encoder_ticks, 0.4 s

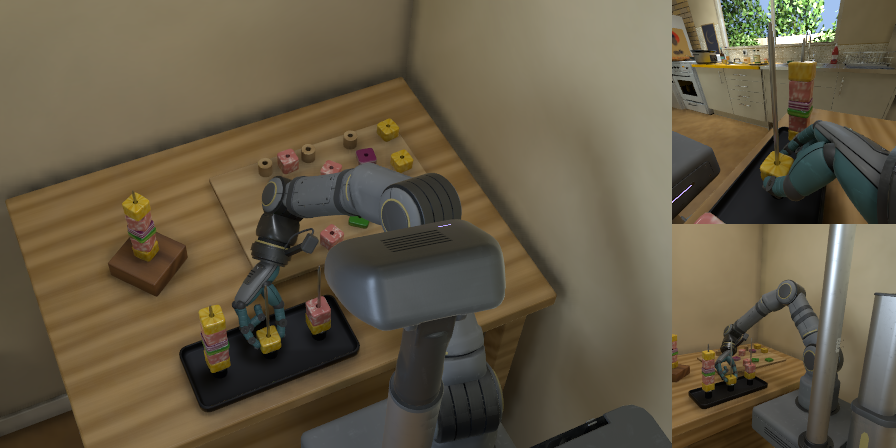R joints 11 38 26 100 30 81 -77, 327 175 54, -71 -4 -71, -6 100 0, 17, tips 13 19 104, 13 59 105, 6 38 53. Torso joints 455. Base. Camera -440 434 1368, 56 -27 -79, -41 -91 2
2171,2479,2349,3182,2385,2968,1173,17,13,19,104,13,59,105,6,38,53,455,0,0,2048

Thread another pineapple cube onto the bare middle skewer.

2172,2486,2345,3165,2387,2970,1180,20,13,17,105,13,60,105,6,38,53,455,0,0,2048
